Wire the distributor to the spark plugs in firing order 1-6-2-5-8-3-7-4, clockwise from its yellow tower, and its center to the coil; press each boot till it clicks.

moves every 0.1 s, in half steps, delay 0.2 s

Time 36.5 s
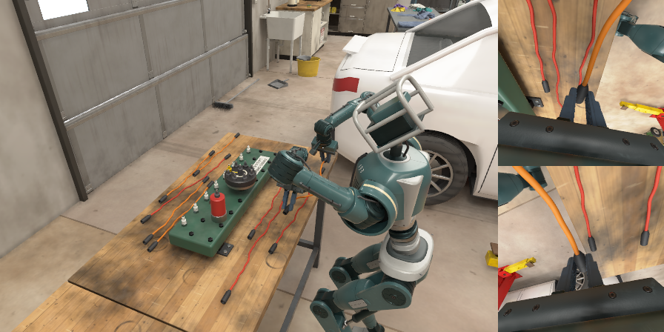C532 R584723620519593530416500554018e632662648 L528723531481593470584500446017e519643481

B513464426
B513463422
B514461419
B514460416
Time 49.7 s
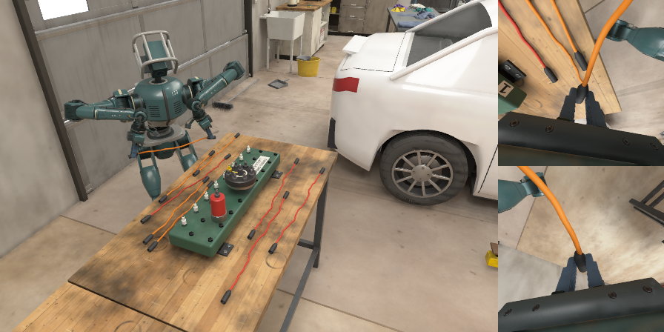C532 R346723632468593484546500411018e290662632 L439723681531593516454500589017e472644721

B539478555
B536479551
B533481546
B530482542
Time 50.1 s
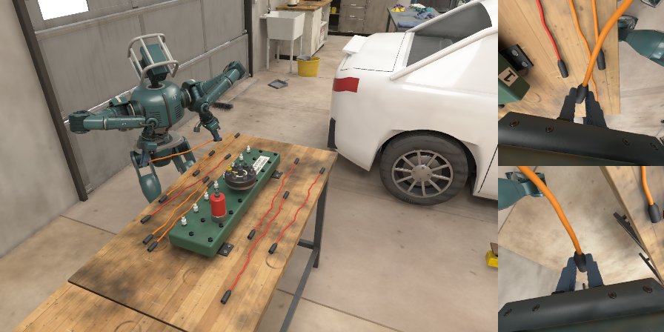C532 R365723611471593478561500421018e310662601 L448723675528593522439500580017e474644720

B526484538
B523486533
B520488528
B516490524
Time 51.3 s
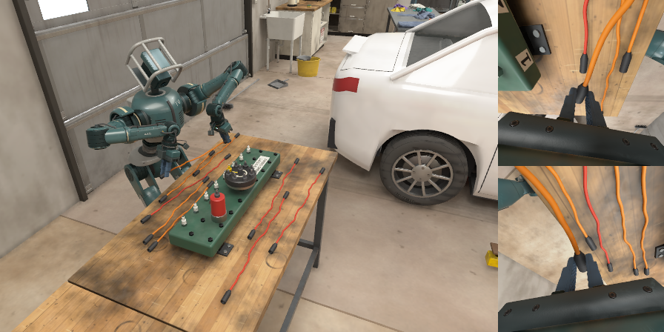C532 R393723589477593473577500436018e341662568 L460723671523593527424500565017e476644720

R510496471510506487500 L511486463485492504500
R518494449517510476500 L516476432471486509500
R526490431522514467500 L523466408459480510500
R532486419524516460500 L529458391452476511500e504506505
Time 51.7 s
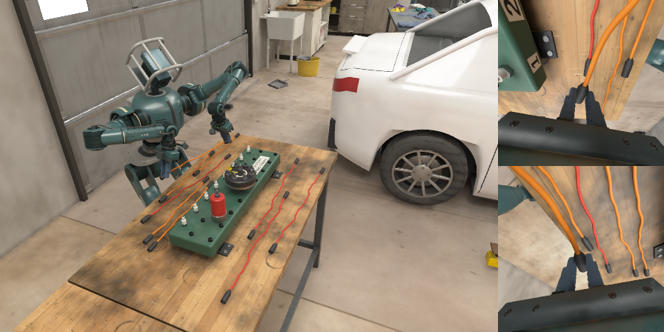C532 R395722586482596477575499434018e338663568 L462721666520596521421503562017e476644720

R534486412525516458500 L533454382451476512500e503506497
R537484413525518458500 L530452376448476512500e504508489
R541480417525518458500 L529450375448474512500e504512483
R547476425525518458500 L524450372449474511500e500510472
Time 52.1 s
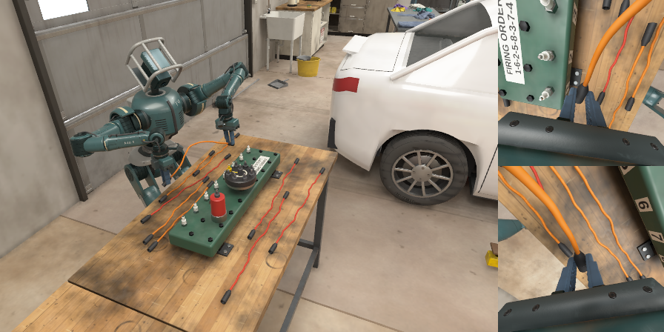C532 R401720569508600496565492425018e323670568 L468712643510599491412513545017e477646721

R552474431525516458500 L518450368449476511500e498510460
R559472436525516458500 L512452363452476511500e493510451
R561470442524516460500 L510452362452474511500e489508442
R564468445523518462500 L508456361451472509500
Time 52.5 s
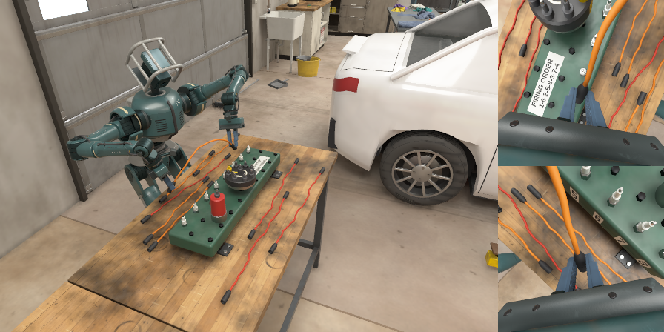C532 R411715553537592512553490416018e319674568 L473701616507590458404518522017e477648715

R565466447523518462500 L506454363451470509500
R566470448523516462500 L505460361454470510500
R563470448523516462500e536514494 L503464363455470508500e457508413
R559468452520514465500e539512494 L501470372460474507500e450510411
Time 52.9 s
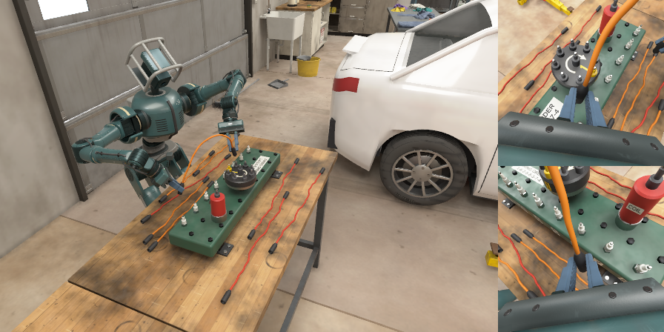C532 R424708542562575521539492408018e324677566 L475691588512572432401513497017e474650702

R549468459517512470500e537512495 L501470388467478507500e448516418
R537484469515508477500 L501484413477482506500
R526502478510506484500 L502502439484486506500
R514520489505504491500 L500520466
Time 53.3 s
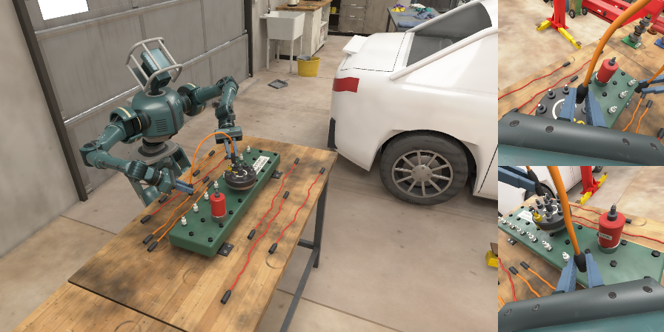C532 R436702532580555524530498405018e332680565 L475685563521554419403504477017e465653685

R507526496 L501528486496498501500
R500520500 L500520497
hold
L498500501
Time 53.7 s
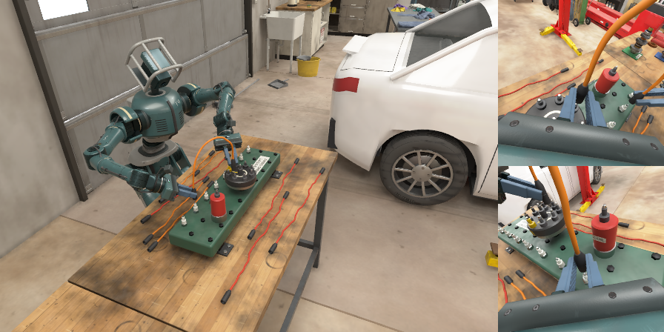C532 R439706530583550524528500404018e335683565 L476689556524550417404500472018e461657677

hold
hold
R498508501 L504506502
R498514501 L505512503
R498520501 L504518502
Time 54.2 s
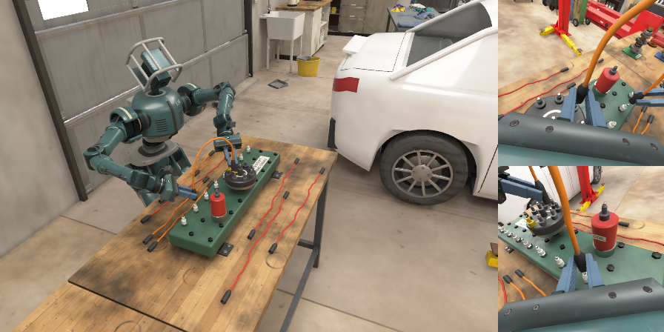C532 R438706530583550524528500404018e335684565 L475689556524550417404500473018e461657677

R500520500 L503516500
R500520500 L500516500
R500518500 L500518500
R500520500 L500522500
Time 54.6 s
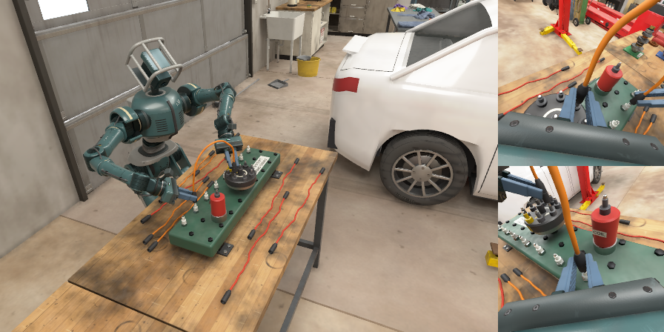C532 R438710530583550524528500404018e335685565 L476692557524550417404500473018e462658677

R500526500 L500524500
R500540500 L500524500e497502497
R500560500 L500530500
R503566500 L502532499
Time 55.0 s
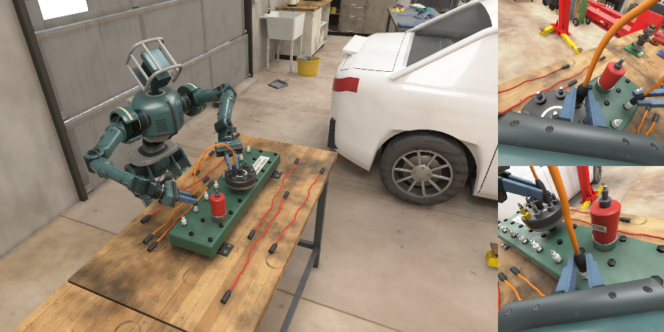C532 R438713530584549524528499404018e334687565 L476695557524549416404500473018e462660677

R503574500 L502532499
R503574500
hold
hold
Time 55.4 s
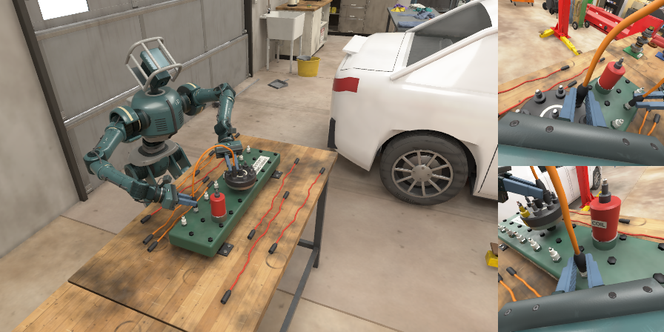C532 R438715530586545523527498404018e334690565 L476697557524547415404500473017e462660677

hold
L502516499
L500504500510500502510
L500502500
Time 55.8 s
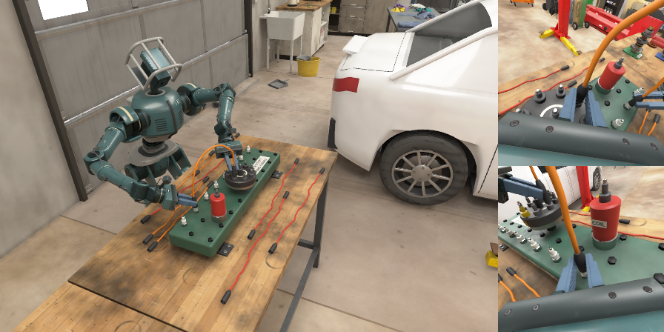C532 R438715530586544523527498404018e334691565 L476697557524547415404500473017e462660677

hold
R503566500
hold
L507506486
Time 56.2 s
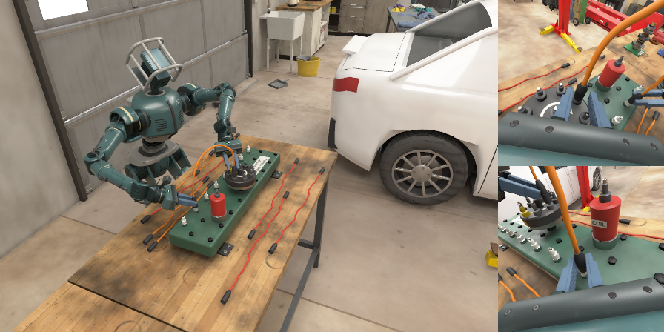C532 R438715530586544523527498404018e334691565 L475696558524550416404501473027e462659677

L509508482
L506508485
hold
L504506492
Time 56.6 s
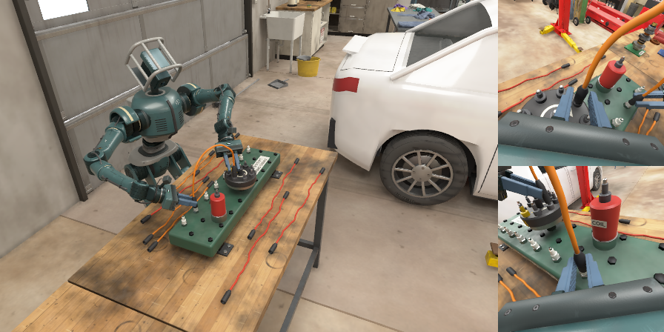C532 R438715530586544523527498404018e334691565 L476696557524550417404501473027e462660676

L504508492501500502473
L504508492
hold
L504506492500500500500
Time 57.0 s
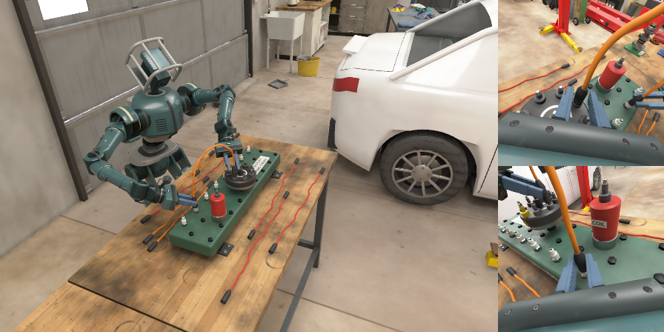C532 R438715530586545523527498404018e334691565 L476696557524550417404500473022e461661676

hold
hold
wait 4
L504524492
L504540492
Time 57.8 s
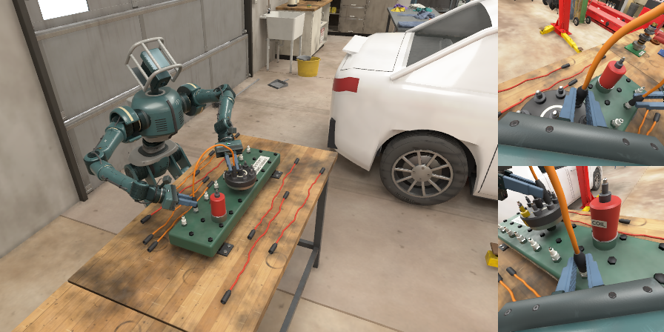C532 R438715530586545523527498404018e334691565 L476696557524550417404500473018e461661676

L504554492e498510494
L504566492
L504574492
L504582492
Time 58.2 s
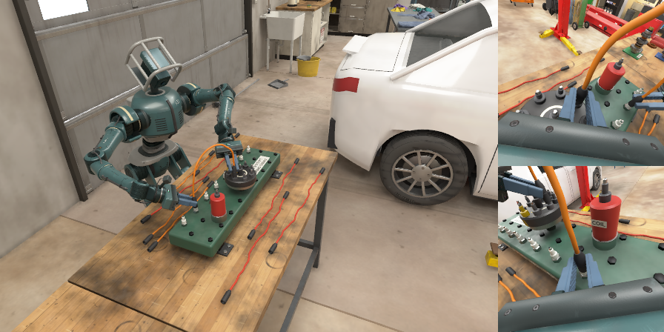C532 R438715530586545523527498404018e334691565 L476696557524546415404500473018e461660676

hold
L504580492
hold
hold
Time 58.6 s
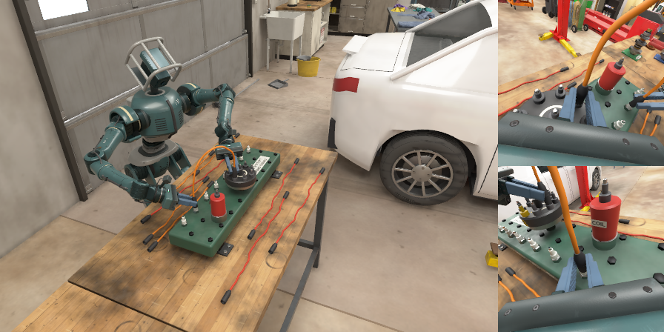C532 R438715530587545523527497404018e334691565 L476698557524544414404500473018e461661676

hold
R503542500 L503548495
R503520500 L503526495
R503510500 L503518495
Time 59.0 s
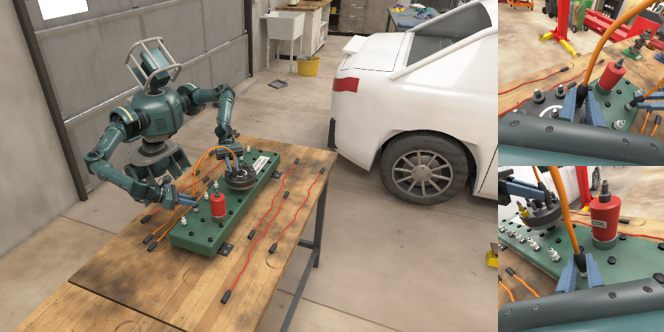C532 R438715530586545523526497404018e334691565 L476698556524544414404500473018e461661676

R501504502502498509510 L503512495508498504510
R501502502501498504509 L503510495
hold
hold
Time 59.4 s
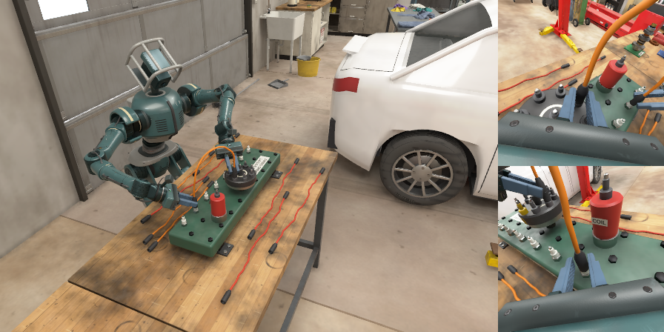C532 R438716531584549524528500404027e334690565 L476698556524549416404500473024e462661677

R497498500 L498500504
R485494494 L496496517
R468486490 L491488530502500499500
R451478494497500503500 L479478543504502499500e508450535
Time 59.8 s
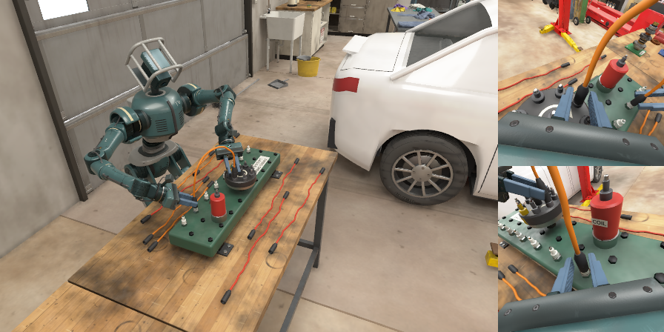C532 R438715530583550524528500404027e334689565 L476699556524550417404500472028e461661676

R443480500494498508500 L463478546510504500500
R452494514489494515500 L444490533517506499500
R468508527484490521500 L427508516526512500500
R478518536479488525500 L432520518530514499500
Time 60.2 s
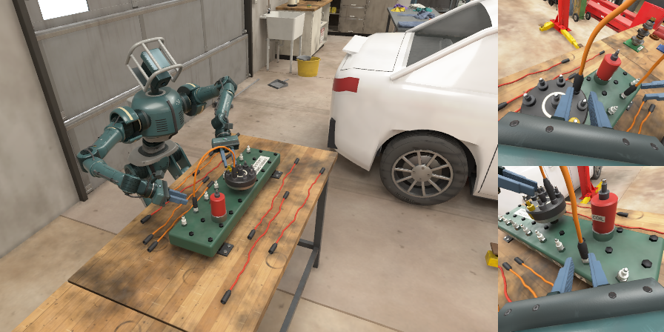C532 R427711529581554523529498404027e327687565 L471694565523554419403502474028e463652682

R480522542478486526500 L447526539534514498500e492490499
R475522549477484529500 L461532576537512495500e503478523
R471522553474482532500 L470538608541514497500e517472543
R465524558471482537500 L472544627546514496500
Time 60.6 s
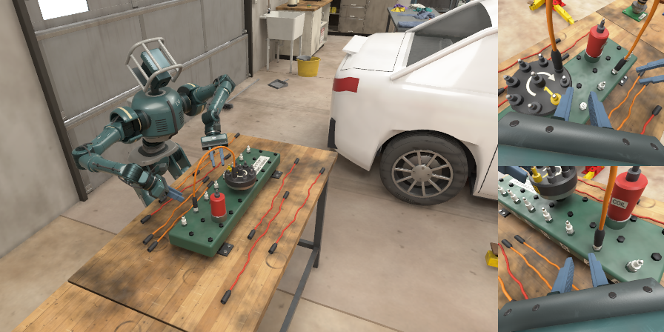C532 R423715537568570521538490408027e323684566 L458698571517570431402508484028e461650682

R464526561468480540509 L472546632549516496505
R463526562466478541500e501476502 L470546634551516496500
R463526562466478541500 L471544635554516497500
R462524560466478541500 L473540637554514497500e502484524
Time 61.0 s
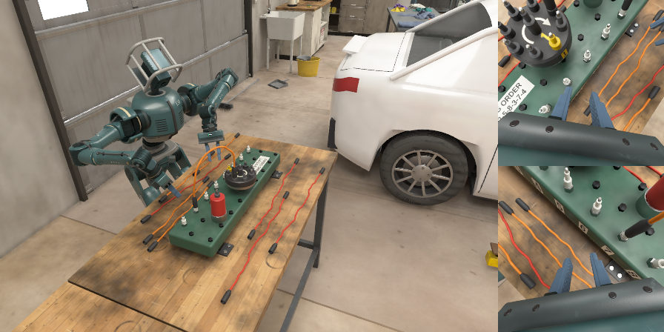C532 R415720549545589511554483417036e320680567 L452707597513588455401514498033e464644691

R463524559468478542500 L476540637553514495500e499484521
R463520559469480541500 L476538637553516495500e500488516
R463518559468480540500 L474540638554516497500e502494509
R463520559468478540500 L473540637554514497500e498498501
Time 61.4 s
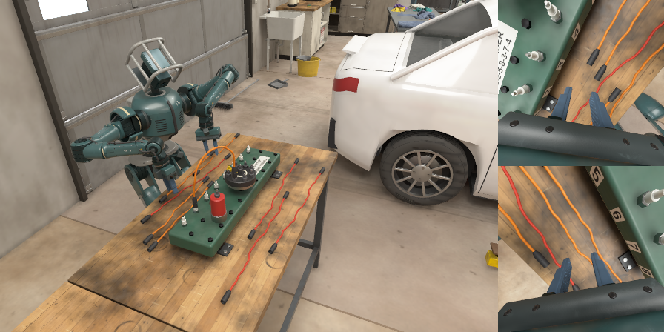C532 R407724562516598492571483432036e323676567 L446716625514598489402515515033e466641697

R465518558468478540500 L472540632553514495500e496502493
R466514556469480541500 L472540629553516495500e494506484
R466512554469482538500 L472538624551514496500e492510475
R472512544474484532500e570472510 L477532602543512496500
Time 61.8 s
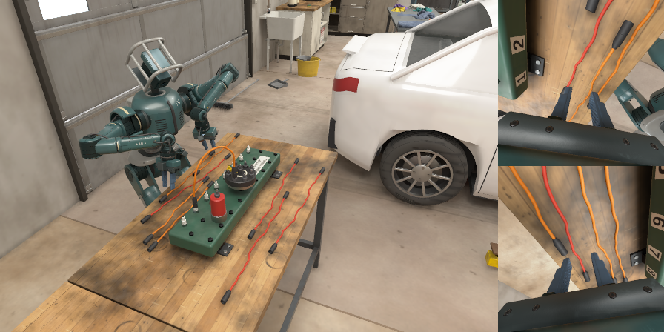C532 R400728574492595469584490447036e332672566 L440724653517595524405509531033e466640698

R478514533481488524500e556468511 L483528576535510495500
R488520520489494515500e543474511 L490530545522506498500
R495526509495498507500e529480510 L495530519510502500500
R498518504e512488505 L498520504503500500500
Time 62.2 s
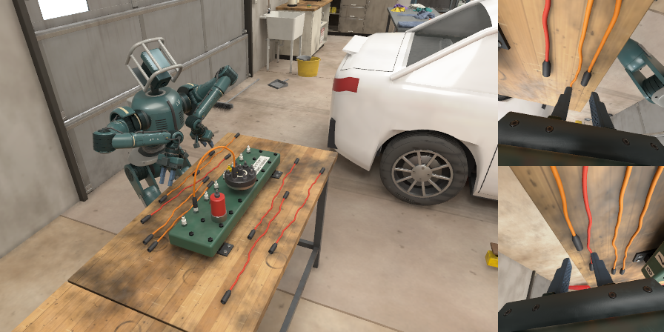C532 R395730582477584451590500457036e346666568 L435731672523584549409502540033e464642693

Re501494502
hold
hold
R496510493504498499490 L502508506497500503493
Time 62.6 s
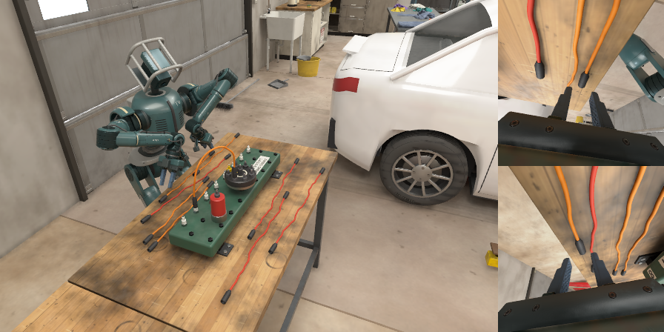C532 R394733583476583450590500457036e350663569 L435734673524583551409501541033e464645690

R493522485506496498500 L503518513493500504500
R488536476507494496500 L505528522491500505500
R484546471507494496500 L506534526492500506500
R487548475 L505536522495500504500
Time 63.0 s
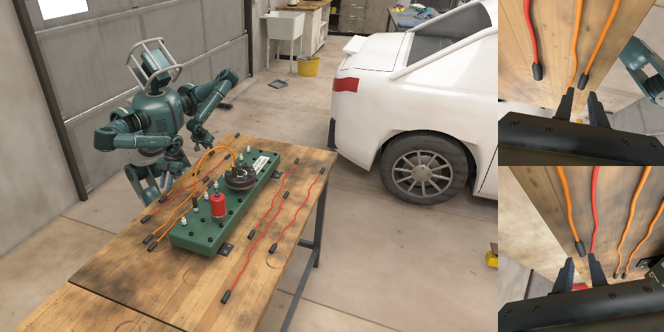C532 R393736581478585452591501459026e348665568 L436736675522585548409501541026e465645692

R492542484502500499500 L503532513
R496530493 L504526507
R496520495 L502518506
R500510497 L500510503
